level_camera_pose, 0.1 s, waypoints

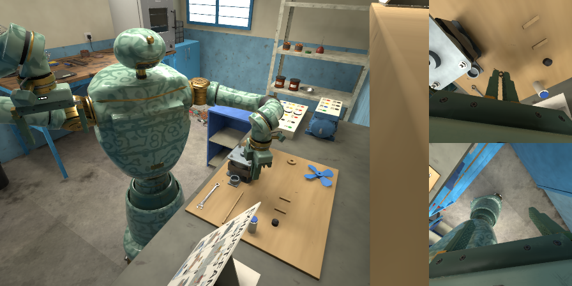R -392 317 497, 0 100 0, -86 0 -51, 110. L 157 522 586, 0 100 -1, 23 -1 -97, 9. Base. Camera 633, 2 56 83, 100 -3 0
R402579374500600500414500449110 L539630397500600499523499403009 B500500500

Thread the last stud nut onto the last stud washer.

L542626406500600500559500419007
